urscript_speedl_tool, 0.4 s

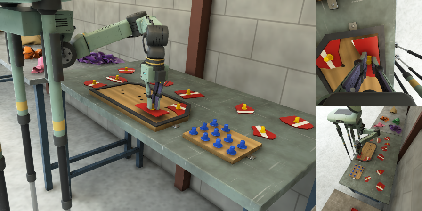R 1 380 958, -1 100 1, -84 0 -55, 11. Base. Camera 446, 2 37 93, 100 -6 0

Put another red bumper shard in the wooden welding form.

speedl(in_tool([0.008, 0.004, 0.016, 0.01, 0.00, -0.01]), a=5)
rq_move(255)
set_base([0.000, 0.000, 0.000])
